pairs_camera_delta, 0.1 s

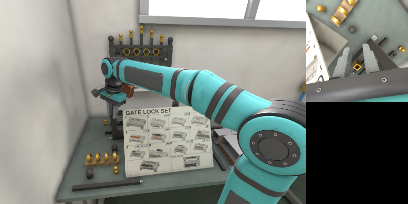R -191 58 733, -16 87 47, -87 -35 36, 24. Base. Camera 615, 3 -90 -44

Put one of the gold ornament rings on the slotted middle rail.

position x=-24 y=+72 z=-20 rotation rx=+1.1 ry=-15.9 rz=-13.6 | base forward=+0 left=+0 turn_left=+0.0
